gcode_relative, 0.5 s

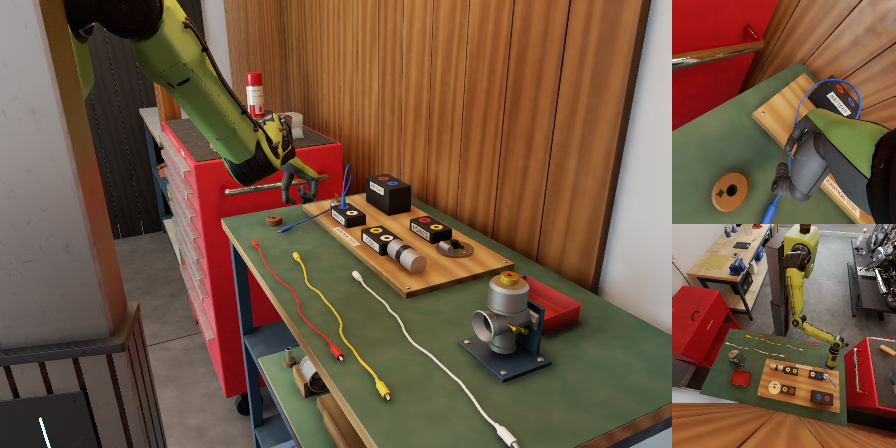R 486 -427 48, -17 12 -98, 41 -90 -18, 10, tips 18 29 106, 18 65 107, 6 44 74, -10 41 66. Base. Camera -797 -338 518, 92 -13 -38, -16 -99 -3

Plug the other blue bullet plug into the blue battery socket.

G91 G1 X-5.0 Y3.1 Z2.4 A1.6 B1.1 C-10.0 S9.8
